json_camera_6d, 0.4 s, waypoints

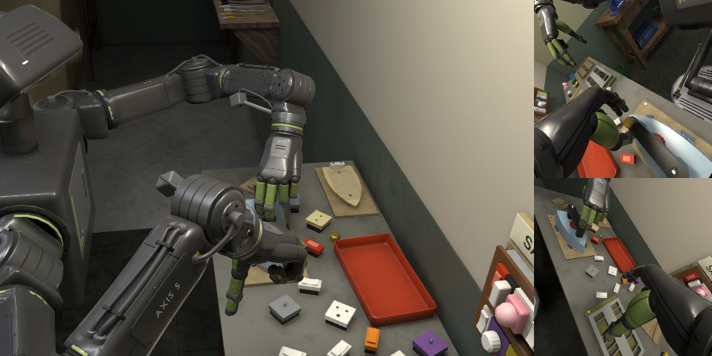R -5 151 807, -3 83 55, 72 -37 59, 96, tips 15 -12 123, 23 106 124, 6 106 125, -10 40 66, -21 39 60. L 5 51 1097, -3 84 55, 21 -53 82, 36, tips 15 -21 124, 24 -72 125, 6 -72 125, -10 -40 66, -21 -39 59. Base. Camera 782, 3 -84 -55
{"right": {"position": [-0.005, 0.151, 0.807], "rotation": [-0.697, -0.413, 0.586, 0.717, -0.368, 0.593], "gripper": 0.096, "thumb": [0.015, -0.012, 0.123], "index": [0.023, 0.106, 0.124], "middle": [0.006, 0.106, 0.125], "ring": [-0.010, 0.040, 0.066], "little": [-0.021, 0.039, 0.060]}, "left": {"position": [0.005, 0.051, 1.097], "rotation": [-0.976, -0.144, 0.163, 0.215, -0.528, 0.822], "gripper": 0.036, "thumb": [0.015, -0.021, 0.124], "index": [0.024, -0.072, 0.125], "middle": [0.006, -0.072, 0.125], "ring": [-0.010, -0.040, 0.066], "little": [-0.021, -0.039, 0.059]}, "base": [0.000, 0.000, 0.000]}

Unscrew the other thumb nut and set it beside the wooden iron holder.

{"right": {"position": [-0.005, 0.152, 0.807], "rotation": [-0.697, -0.414, 0.586, 0.716, -0.368, 0.593], "gripper": 0.096, "thumb": [0.015, -0.012, 0.123], "index": [0.023, 0.106, 0.124], "middle": [0.005, 0.106, 0.125], "ring": [-0.010, 0.040, 0.067], "little": [-0.021, 0.039, 0.060]}, "left": {"position": [0.005, 0.052, 1.096], "rotation": [-0.521, -0.482, 0.705, 0.853, -0.268, 0.448], "gripper": 0.036, "thumb": [0.015, -0.021, 0.124], "index": [0.024, -0.073, 0.125], "middle": [0.006, -0.072, 0.125], "ring": [-0.010, -0.040, 0.066], "little": [-0.021, -0.039, 0.059]}, "base": [0.000, 0.000, 0.000]}
